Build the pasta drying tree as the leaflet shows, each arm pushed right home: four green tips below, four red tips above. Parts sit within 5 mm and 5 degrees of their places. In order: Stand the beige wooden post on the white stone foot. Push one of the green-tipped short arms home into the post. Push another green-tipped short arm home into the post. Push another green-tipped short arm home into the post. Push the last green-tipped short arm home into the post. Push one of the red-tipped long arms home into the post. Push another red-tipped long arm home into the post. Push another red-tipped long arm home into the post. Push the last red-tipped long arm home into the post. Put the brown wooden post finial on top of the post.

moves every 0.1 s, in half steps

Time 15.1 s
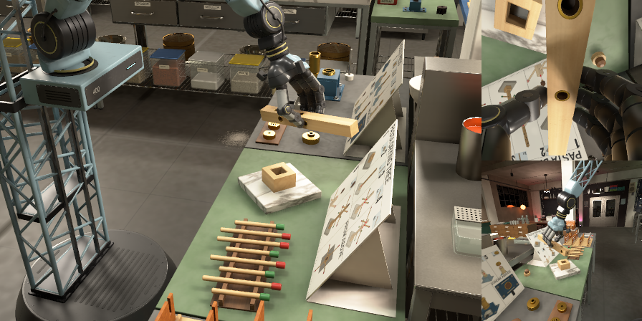C531 R540664579540590482561488578028t500473675i530525678m500525678r470525678e437515589

R478486486466434514500e478492482
R481486486466434514500e479492485
R481488489466434514500e483492490
R482490491463436515500e485494493
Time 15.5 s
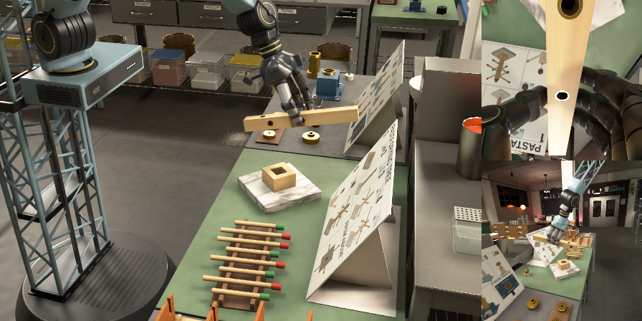C531 R536661576539589478517516597028t500473675i530525678m500525678r470525678e433514586

R484492492463438515500
R484496492462438516500
R484496495461438518500
R486498496457440521500
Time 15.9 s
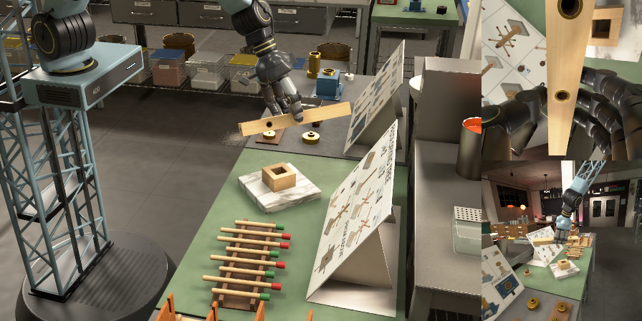C531 R533661575539587471469542585028t500473675i530525678m500525678r470525678e431513587

R487498499454444521500
R487500502452446520500
R486498501450448524500
R486496501448450524500
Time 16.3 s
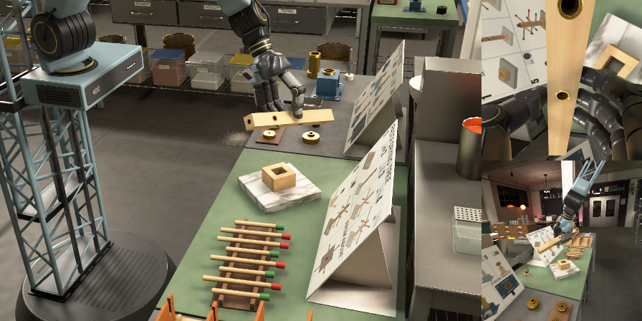C531 R530660574539581457432557546028t500473675i530525678m500525678r470525678e433512592

R487496502445454525500e525508527
R486496503442458526500
R486496503439462526500
R487494506438464525500
